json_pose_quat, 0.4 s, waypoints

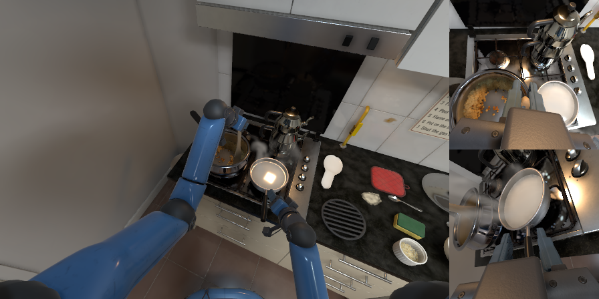R 463 -197 201, 82 8 -57, -32 -76 -56, 42. L 698 -73 365, 53 -44 -72, -64 -77 0, 14. Base. Head 0 50. Camera 107 0 911, 64 0 -77, 0 -100 0
{"right": {"position": [0.463, -0.197, 0.201], "rotation": [0.191, -0.838, 0.289, -0.421], "gripper": 0.042}, "left": {"position": [0.698, -0.073, 0.365], "rotation": [0.126, 0.872, -0.317, 0.351], "gripper": 0.014}, "base": [0.000, 0.000, 0.000], "head": [0.001, 0.872]}

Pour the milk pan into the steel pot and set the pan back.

{"left": {"position": [0.758, -0.058, 0.366], "rotation": [0.127, 0.872, -0.316, 0.352], "gripper": 0.000}, "head": [0.004, 0.871]}
